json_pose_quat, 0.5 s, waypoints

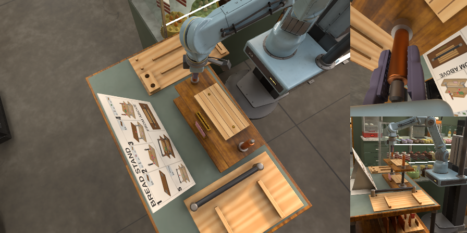R 588 40 247, 0 0 -100, 51 86 0, 20. Base. Camera 798 332 853, -11 -30 -95, -87 48 -5
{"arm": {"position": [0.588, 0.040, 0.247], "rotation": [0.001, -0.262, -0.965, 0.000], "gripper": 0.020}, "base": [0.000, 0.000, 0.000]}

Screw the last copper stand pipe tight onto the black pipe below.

{"arm": {"position": [0.592, 0.030, 0.247], "rotation": [-0.003, -0.719, -0.695, 0.001], "gripper": 0.000}}
